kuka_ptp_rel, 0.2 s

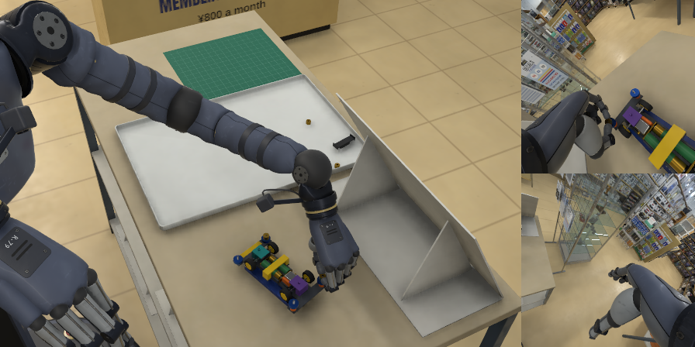R joints 112 52 -75 118 84 -97 65, 473 -189 468, 0 0 -100, 100 0 0, 96, tips 15 -12 123, 21 106 124, 4 106 125, -13 107 122, -28 104 102. L joints 32 35 -28 77 61 -62 -31, 604 265 45, 0 0 -100, -75 66 0, 1, tips 15 -35 107, 20 -58 108, 6 -44 73, -10 -42 64, -22 -40 59. Torso joints 735. Base. Camera 789 -417 1010, -30 65 -70, 91 42 0

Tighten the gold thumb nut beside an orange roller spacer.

L: PTP_REL {A1 -0.01, A2 0.01, A3 0.00, A4 0.05, A5 -0.02, A6 -0.01, A7 0.04}
L: GRIP(0.0)
L: SET_thumb({thumb_x -1.2, thumb_y -1.2, thumb_z -0.8})
L: SET_index({index_x 0.7, index_y 1.0, index_z 0.1})
